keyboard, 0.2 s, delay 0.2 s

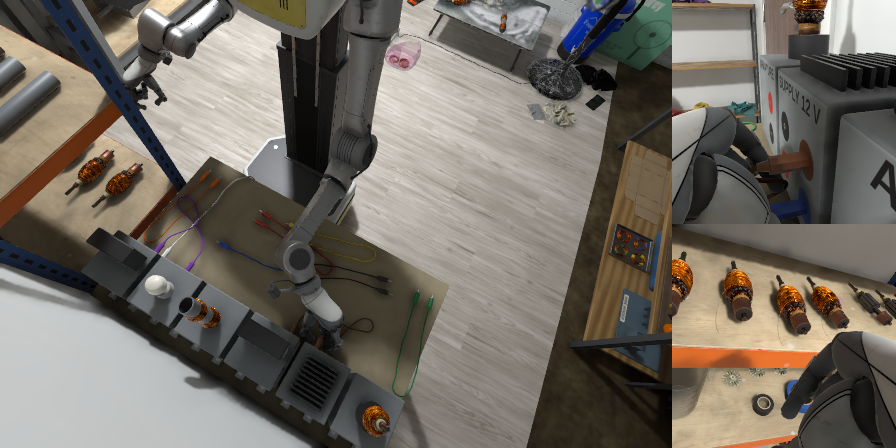R -510 873 756, 9 98 -19, -90 0 -44, 13, tips 16 30 122, 18 72 124, 7 47 80, -11 44 71. L 27 889 55, -12 78 -61, -87 21 44, 16, tips 16 -29 122, 17 -75 123, 7 -47 78, -11 -43 71. Base. Camera 1720, 7 92 39, 100 -8 0

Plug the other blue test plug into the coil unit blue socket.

L> d13 r14 w25 x2 index 1 4 0
